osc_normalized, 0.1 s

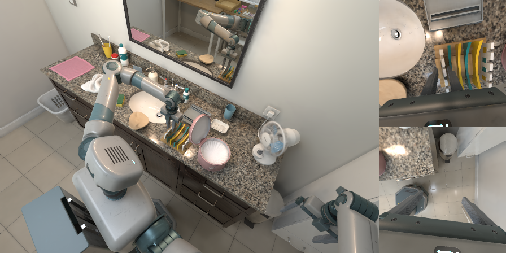R 510 -513 253, 0 0 -100, 0 -100 0, 128. L 502 261 56, 0 0 -100, 24 -97 0, 30. Base. Camera 62 -258 984, 47 39 -80, 74 -67 10

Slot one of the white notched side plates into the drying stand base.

[0.000, 0.000, 0.000, 0.000, 0.000, 0.000, -1.00, 0.000, 0.000, 0.000, 0.000, 0.000, 0.000, 0.53, 0.000, 0.000, 0.000]
